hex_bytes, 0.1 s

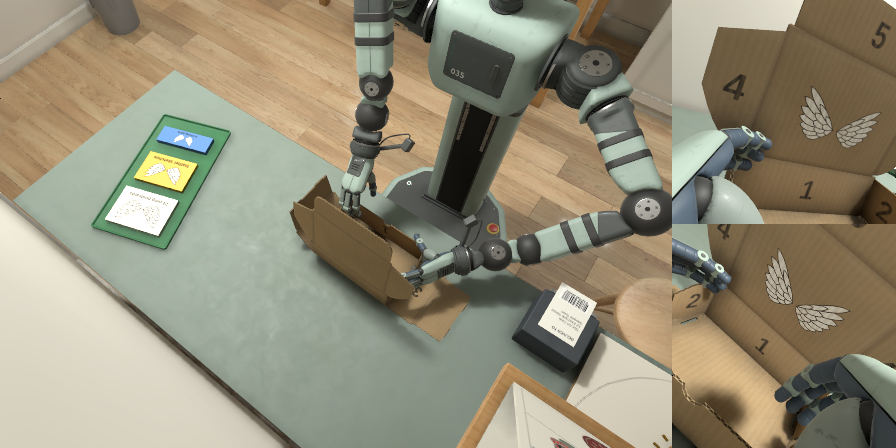R 40 931 567, 18 97 -16, -57 -3 -82, 54, tips 13 6 105, 17 72 106, 3 74 105, -10 71 102. L 112 953 442, -83 27 49, 54 14 83, 81, tips 12 28 93, 18 -104 95, 4 -105 96, -11 -106 93. Base. Camera 1878, -2 88 48, 100 3 0

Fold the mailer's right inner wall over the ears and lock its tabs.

800800800800800800476800800800800800800800800800800800800800800800800800800000800800800800800800800800800800800800800800800
